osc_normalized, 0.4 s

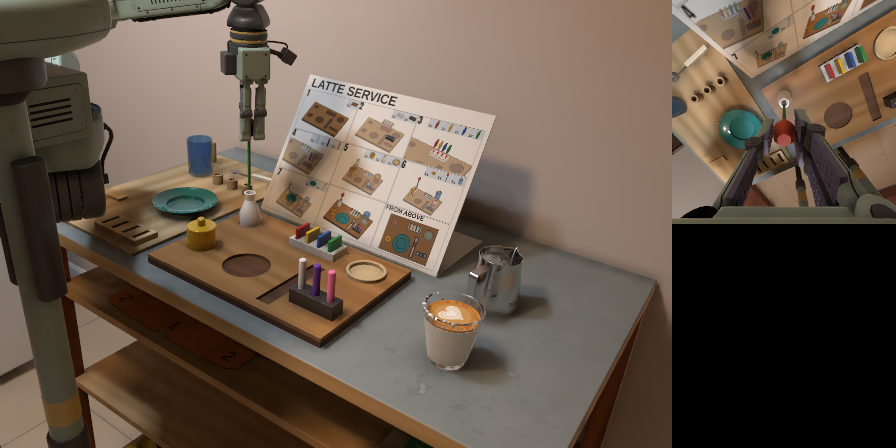R 583 -32 210, 0 0 -100, -50 -87 0, 25. Base. Camera -220 -787 546, 74 51 -43, 59 -81 6

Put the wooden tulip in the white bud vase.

[0.003, -0.004, -0.129, -0.006, -0.001, 0.000, 0.62, 0.000, 0.000, 0.000]
